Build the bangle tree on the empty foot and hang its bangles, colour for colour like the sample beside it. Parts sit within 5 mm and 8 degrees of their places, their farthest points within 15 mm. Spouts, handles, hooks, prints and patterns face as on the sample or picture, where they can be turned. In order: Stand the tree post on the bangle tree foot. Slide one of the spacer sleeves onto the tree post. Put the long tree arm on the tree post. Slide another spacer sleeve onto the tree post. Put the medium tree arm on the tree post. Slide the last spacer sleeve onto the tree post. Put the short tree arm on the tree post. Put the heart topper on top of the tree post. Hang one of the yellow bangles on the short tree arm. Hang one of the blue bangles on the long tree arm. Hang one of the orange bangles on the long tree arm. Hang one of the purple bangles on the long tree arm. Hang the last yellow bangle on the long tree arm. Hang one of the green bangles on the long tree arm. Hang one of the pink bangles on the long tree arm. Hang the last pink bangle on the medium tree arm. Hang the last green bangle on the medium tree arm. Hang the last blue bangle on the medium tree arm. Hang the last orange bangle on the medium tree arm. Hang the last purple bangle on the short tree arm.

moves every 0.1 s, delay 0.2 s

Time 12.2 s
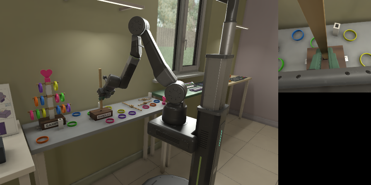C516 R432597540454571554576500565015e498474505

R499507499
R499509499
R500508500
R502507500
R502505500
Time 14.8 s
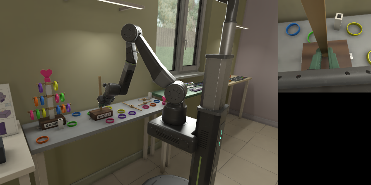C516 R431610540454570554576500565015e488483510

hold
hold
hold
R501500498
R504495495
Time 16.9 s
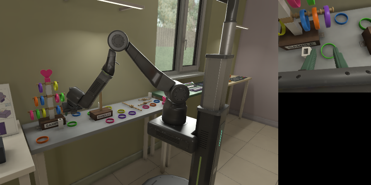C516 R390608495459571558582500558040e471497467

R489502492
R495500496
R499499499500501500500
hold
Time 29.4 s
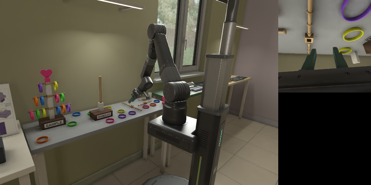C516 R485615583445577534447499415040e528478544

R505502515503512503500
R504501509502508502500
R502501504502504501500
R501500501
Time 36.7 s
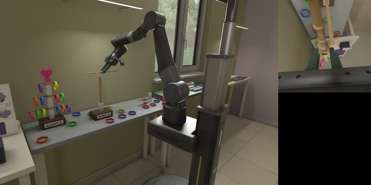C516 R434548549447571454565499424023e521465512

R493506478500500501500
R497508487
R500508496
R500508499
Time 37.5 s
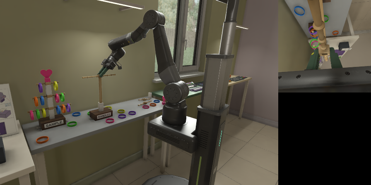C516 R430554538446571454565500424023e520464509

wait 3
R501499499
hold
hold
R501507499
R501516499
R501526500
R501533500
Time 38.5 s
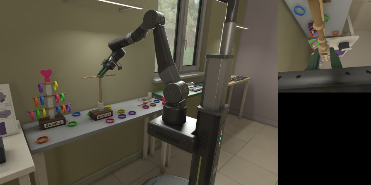C516 R430555538446571454565500424023e520465509

R501538500
R501539500
R501538501
R501538501
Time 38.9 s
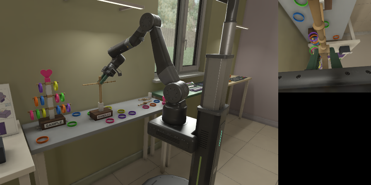C516 R430569538446571454565500424023e514468514

R501537500
R501536500
R501532500
R501527500
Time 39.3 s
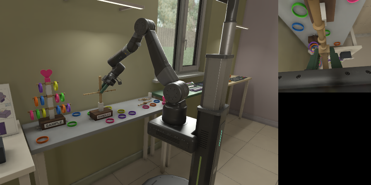C516 R430585539446571454565500424023e506474520

R501522500
R501518500
R501512500
R500507500501500500500
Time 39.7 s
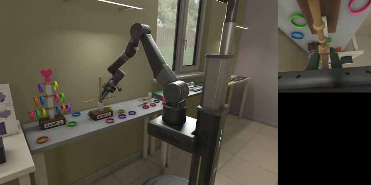C516 R430598539446571454565500424023e500480525

R501503500
hold
R501500500
hold
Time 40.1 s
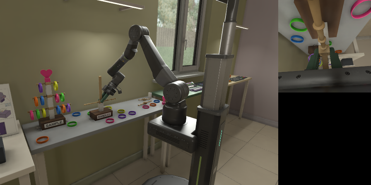C516 R430602539446571455565500424023e499482526

R501500500500500500520
hold
hold
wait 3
R501498499
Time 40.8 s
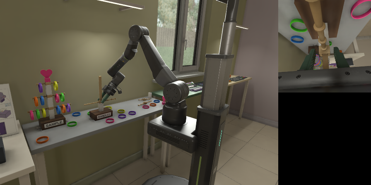C516 R430602539446571455565500424043e498482527

R505493503
R512487509
R523483519502500497500
R532484528505500493500
R538489535508501489500
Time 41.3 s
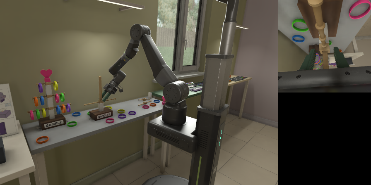C516 R433599542446571455565500424043e501481527

R541495540510501486500
R542500543511501485500
R542504545511501484500
R540506546511501484500
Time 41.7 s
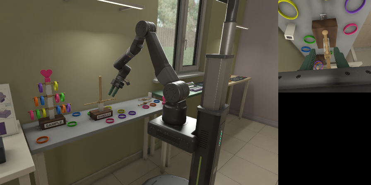C516 R449595558459584465564499423043e509476526

R539508547511501484500
R539509547512501485500
R538509548512501485500
R538509548512501484500
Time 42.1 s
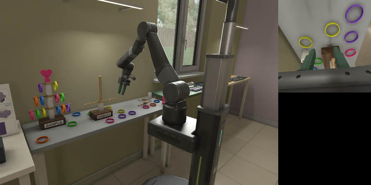C516 R466597578479595479562497422043e512476530

R538510548512501484500
R538509548512501485500
R538509547511502485500
R537508548512502484500
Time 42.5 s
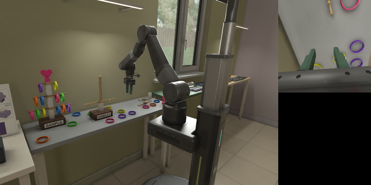C516 R482601598500600496560497420043e511480537

R537508548512501484500
R537508548512500485500
R538508547512501485500
R538507547512501485500
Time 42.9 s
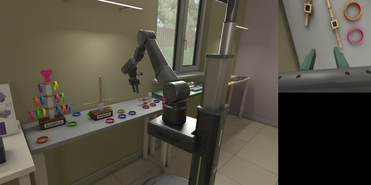C516 R497605619522597512558497419043e511487546

R537507547512501485500
R537506547512501485500
R536506546512500485500
R532505541511500486500
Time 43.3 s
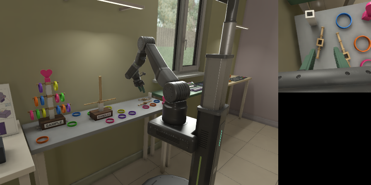C516 R513608640542587526556498417043e512497556

R527505534509500488500
R520503524507500492500
R512501514504500495500
R506499506502500497500
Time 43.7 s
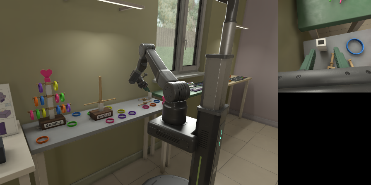C516 R525610656557574537555500417043e514508566

hold
hold
hold
hold
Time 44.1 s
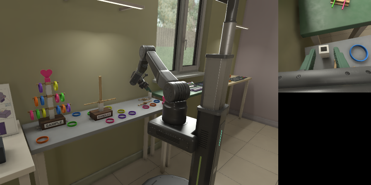C516 R528610659559571539555500417043e515511569

hold
R499500499
hold
R499499498
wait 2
R502504501
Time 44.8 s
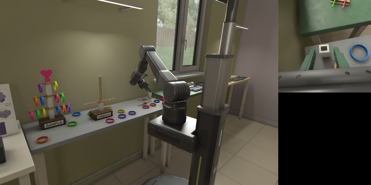C516 R527611659559571539555500417043e515511569

R504511503501499500500
R506518504501498500500
R507521505
R507521505500499500500
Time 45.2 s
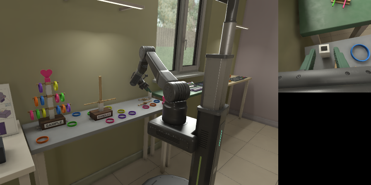C516 R528613660559571540556500417043e515513570

R507517504
R505512501
R503507500
hold
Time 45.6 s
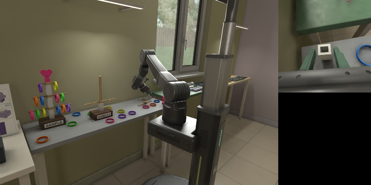C516 R531622662558570540557500418043e516519574

hold
hold
hold
R500499499500500500460
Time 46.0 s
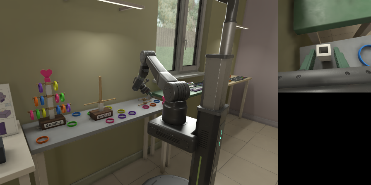C516 R532624662558570541557500418043e516521574

R500499499500500500460
R500499499500500500460
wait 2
R500499499501500500472
R500497499
R500490498
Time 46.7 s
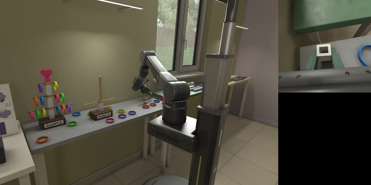C516 R532624663558571541557500418028e516521574

R498482496500499500500
R489473487499495500500
R479467477499490500500
R471467469499487500500
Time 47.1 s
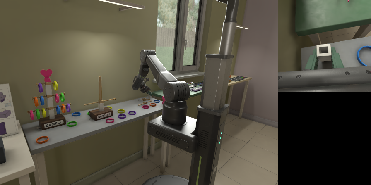C516 R531620662558570541557501418028e516518573

R468471465499486500500
R467473464499486500500
R467474463499486500500
R467474463499485500500
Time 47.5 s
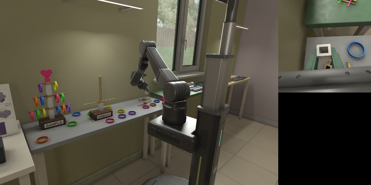C516 R520608650550571550571500430028e514501562

R467474463499485500500
R467474463499485500500
R467474462499485500500
R468474462499485500500
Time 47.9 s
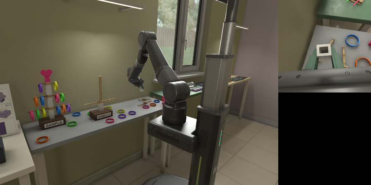C516 R506597635538571559585499447028e513487547

R468475462499485500500
R467475462499485500500
R467475462499485500500
R468474462500485500500
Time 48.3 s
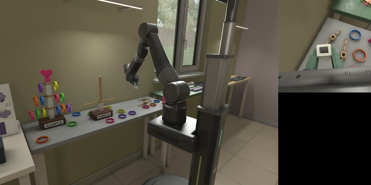C516 R492586619524572565594498467028e513476531

R468475461500485501500
R467475460500485501500
R468475460500485500500
R468475461500484500500
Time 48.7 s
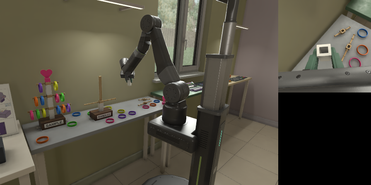C516 R478575602509572569599498489028e517468516

R468476461500484500500
R468476460500484501500
R468475459500484501500
R468475459500484501500
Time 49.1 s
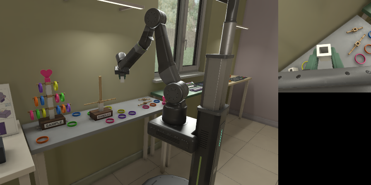C516 R464565585493572569599498512028e522462504

R468476459500485501500
R468476459500485501500
R468476459500484500500
R469477459500484500500
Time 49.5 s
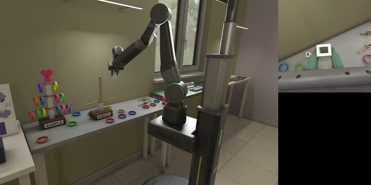C516 R451555567477572566594499534028e529459494

R469478460500484501500
R472482464500486501500
R477488469500489501500
R486498480500492501500
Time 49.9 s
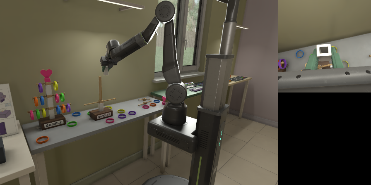C516 R437545550462571559583499555028e533458488

R494505490
R498506497500498500500
hold
hold
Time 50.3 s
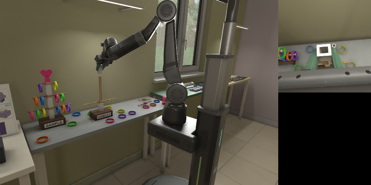C516 R430543540454571554576500565028e533458486

hold
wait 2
R502499502
hold
hold
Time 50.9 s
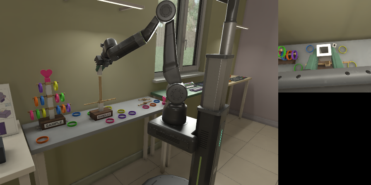C516 R430544540454571554576499565028e533458487

hold
R500504501
R499508503500501501500
R499509503
R500507501
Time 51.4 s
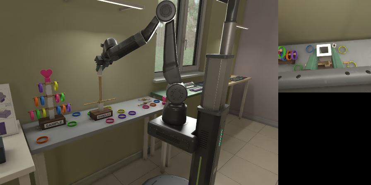C516 R430544541454571554576499565028e533458487

R501506500
R501508500
R501509501
R501509501
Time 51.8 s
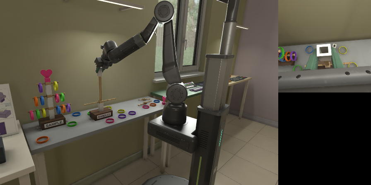C516 R430547541454570555576500565028e531458487

hold
hold
R501501501
R501493501
R500486501
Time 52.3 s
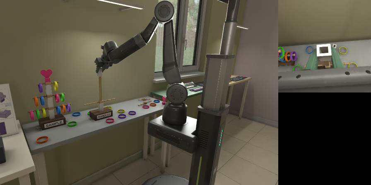C516 R430547541453569555576500565028e531458487

R501483500
R501489500
hold
hold
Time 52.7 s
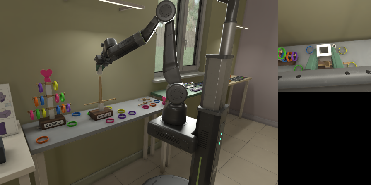C516 R430542542454570554576500565028e533458487

hold
R502506498
R503513497499500499500
R503514498
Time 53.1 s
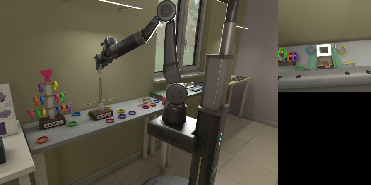C516 R430542542454570554576500565028e534458487

R502512499
R501509500
R501507500
R501504500
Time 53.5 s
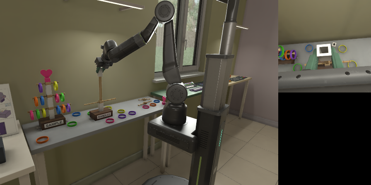C516 R430547541455571554576500565028e531458487

hold
hold
hold
R501508500
R501518501
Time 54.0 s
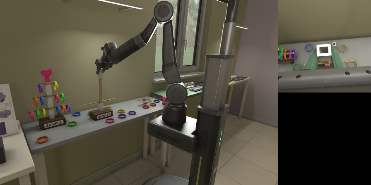C516 R430549541455571554576500565028e530458487

R500529501
R500536501
R500541501
R501542501
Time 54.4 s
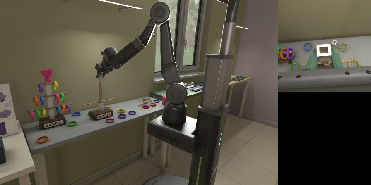C516 R430558541455571554576500564028e526459489

R501541500
R501540500
R501537500
R501532500
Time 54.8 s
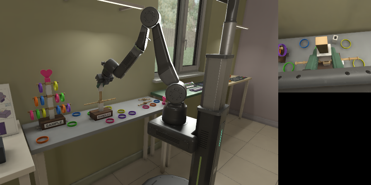C516 R430576541455571554576499564028e514464494

R501525500
R501520500
R501514500
R501509500
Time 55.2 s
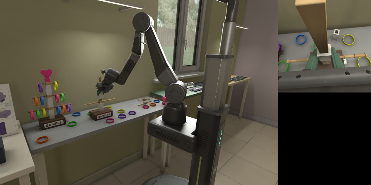C516 R430589541455571554576500564028e504469500

hold
hold
hold
R501501499500500500512
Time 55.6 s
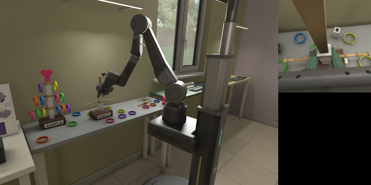C516 R430592541455571554576500564028e501471502

hold
hold
hold
R501500500
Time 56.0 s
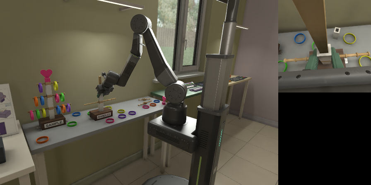C516 R430592541454571554576500564038e501472502

hold
R503496498
R507490493
R516485490500501500500
R527482490500504500500
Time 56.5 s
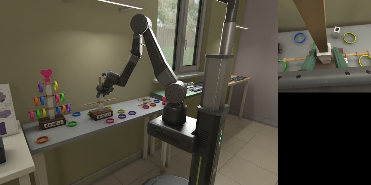C516 R431592541455571554576500564040e502471502

R536488499500509499500
R544500514500515499500
R547509527500518499500
R543513533500519499500
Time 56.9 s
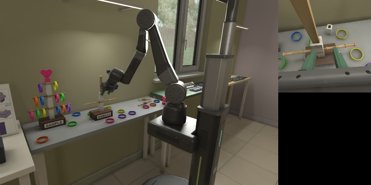C516 R442586539460572557582499558040e510466497

R539514536500519499500
R537514537500519500500
R536515538500519500500
R535515538500519499500
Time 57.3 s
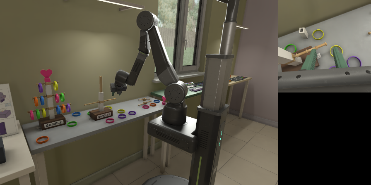C516 R460592553478572566594499533040e510467502

R535515538500519499500
R534515538501519500500
R534515538501519500500
R534515538501519500500
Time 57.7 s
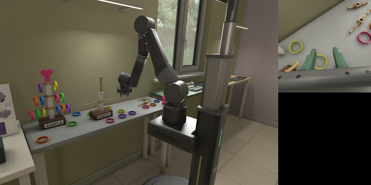C516 R474598570497572569600498506040e507471513

R534515538501519500500
R535515537501519500500
R535516537500519500500
R534516537500519500500
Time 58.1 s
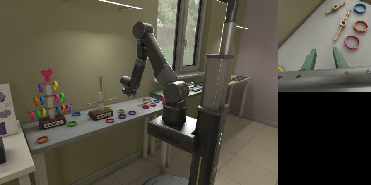C516 R488605587516572568598499478040e505478526

R534516536501519500500
R534515535501518500500
R531514533501517500500
R527512529501515500500
